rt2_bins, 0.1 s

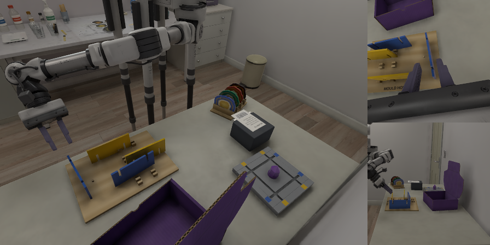R 374 -657 137, 72 -3 -69, -4 -100 0, 32. Base. Camera 911 -687 587, -53 53 -66, 69 72 3

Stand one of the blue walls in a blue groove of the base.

0 135 127 120 128 126 128 202 128 128 128
